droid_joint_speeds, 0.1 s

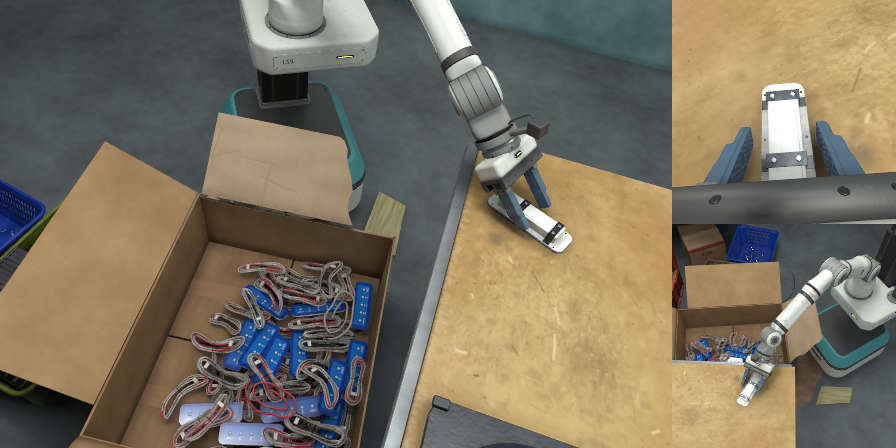R joints -13 50 62 37 23 133, 877 244 826, 65 40 -64, 52 -86 0, 60. Torso joints 282. Camera 1317 -263 1498, -57 20 -80, 24 97 7

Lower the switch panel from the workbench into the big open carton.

[0.00, 0.00, 0.00, 0.00, -0.01, 0.00, 0.50, 0.000]
